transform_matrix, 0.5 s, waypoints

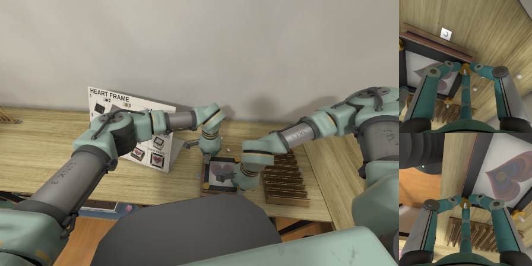R 307 -206 70, 0 1 -100, 87 -49 -1, 18, tips 0 -16 146, 15 7 146, -15 10 146. L 464 -118 68, 0 0 -100, 79 61 0, 18, tips 0 17 146, 15 -10 146, -15 -7 146. Base. Camera 103 -16 668, 63 -11 -77, -17 -98 0
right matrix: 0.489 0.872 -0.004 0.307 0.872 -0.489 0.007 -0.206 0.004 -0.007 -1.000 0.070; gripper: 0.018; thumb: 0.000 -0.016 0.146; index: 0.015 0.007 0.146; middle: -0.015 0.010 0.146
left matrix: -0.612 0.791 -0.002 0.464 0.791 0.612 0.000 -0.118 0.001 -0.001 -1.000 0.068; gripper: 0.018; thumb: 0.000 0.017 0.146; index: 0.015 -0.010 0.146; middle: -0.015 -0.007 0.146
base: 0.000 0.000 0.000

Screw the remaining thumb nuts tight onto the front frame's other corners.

right matrix: 0.954 -0.299 0.005 0.307 -0.299 -0.954 0.008 -0.207 0.003 -0.009 -1.000 0.069; gripper: 0.003; thumb: 0.000 -0.007 0.141; index: 0.001 0.002 0.139; middle: -0.004 0.000 0.140
left matrix: 0.614 0.789 -0.002 0.465 0.789 -0.614 0.005 -0.117 0.002 -0.005 -1.000 0.069; gripper: 0.004; thumb: 0.000 0.009 0.142; index: 0.002 0.000 0.139; middle: 0.001 -0.003 0.139
